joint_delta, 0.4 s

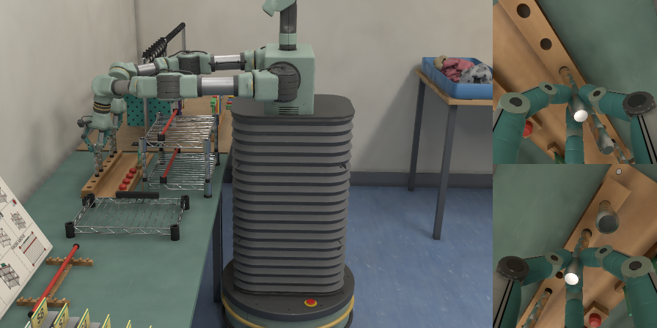R joints 88 1 -92 34 -123 90 8, 714 -72 136, 22 0 -98, -97 1 -22, 10, tips 0 -12 145, 12 7 145, -11 6 145. L joints 91 11 -103 43 -112 84 9, 715 136 135, 23 0 -97, 97 -1 23, 10, tips 0 13 145, 11 -6 145, -11 -7 145. Torso joints 276. Base. Camera 84 2162 850, 4 -94 -35, -100 -4 0

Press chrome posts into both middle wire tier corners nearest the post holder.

R551520493549507551503501t500520488i474485481m526486481 L555517495539507548495499t500480488i476513482m525515482 B500500500
